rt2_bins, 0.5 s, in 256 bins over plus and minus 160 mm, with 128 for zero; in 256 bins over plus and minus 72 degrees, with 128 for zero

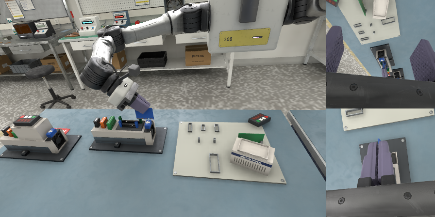R 517 -370 155, 1 71 -70, 100 0 1, 1. L 598 60 372, 3 -8 -100, 90 -43 6, 94. Base. Camera 959 -200 476, -79 -19 -58, -16 98 -11

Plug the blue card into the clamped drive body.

0 129 85 128 128 129 128 254 128 128 128 128 128 128 0 128 128 128
